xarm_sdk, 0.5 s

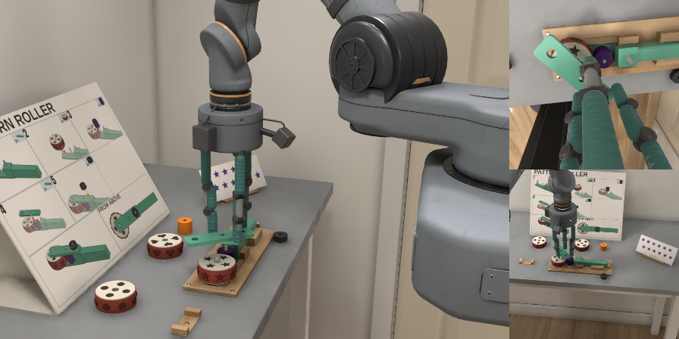R 453 -220 90, 0 0 -100, 62 -79 -1, 44. Camera 150 730 519, 25 -91 -32, -96 -27 1
arm.set_servo_cartesian([453.2, -220.3, 90.0, -179.7, 0.0, 38.0])
arm.set_gripper_position(290)

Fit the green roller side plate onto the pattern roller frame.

arm.set_servo_cartesian([470.4, -246.8, 89.4, -179.7, -0.3, 78.7])
arm.set_gripper_position(240)
